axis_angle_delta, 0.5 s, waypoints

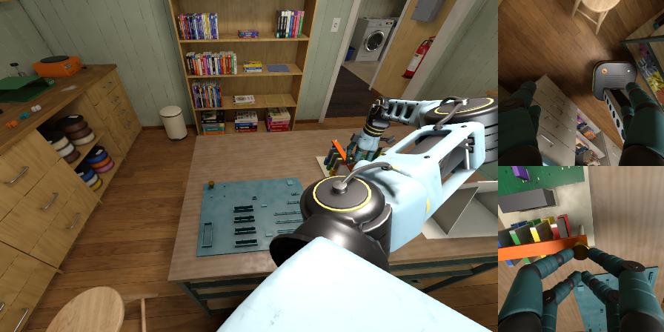R 77 -744 163, 7 4 -100, -51 86 0, 16, tips 18 -17 130, 19 16 131, -19 6 131, -19 -5 132. L 299 358 230, 0 0 -100, 0 -100 0, 112, tips 19 66 131, 19 -66 131, -19 -66 131, -19 66 131. Base. Head -55 44. Camera 98 -67 661, 41 -59 -70, -82 -57 0

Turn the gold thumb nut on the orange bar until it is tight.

right position: 0.3 -0.7 -0.1; rotation: 0.01 -0.01 -1.00 24.8; gripper: 0.1; thumb: 0.0 0.4 -0.1; index: 0.0 -0.7 -0.2; middle: 0.0 -1.0 -0.4; ring: 0.0 1.0 -0.4
left position: 0.0 0.0 0.0
base: 0.0 0.0 0.0
